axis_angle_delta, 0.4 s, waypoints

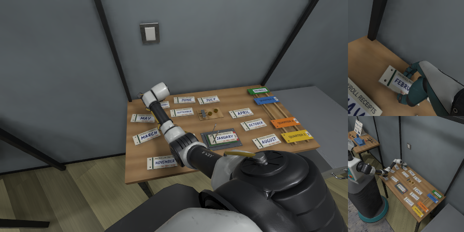R 643 -335 16, 0 0 -100, 92 -39 0, 52, tips 15 12 124, 23 79 125, 7 79 125, -10 40 63, -21 39 57. Base. Head -34 49. Camera 83 -68 659, 52 -36 -78, -56 -83 1

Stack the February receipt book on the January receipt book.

position: 0.0 0.0 1.9; rotation: -0.33 -0.94 -0.09 0.2; gripper: 3.7; thumb: 0.1 0.8 -0.1; index: 0.0 -0.6 0.0; middle: 0.0 -0.4 -0.1; ring: 0.0 0.0 -0.5; little: 0.0 0.0 -0.3
base: 0.0 0.0 0.0
head: 0.1 0.0
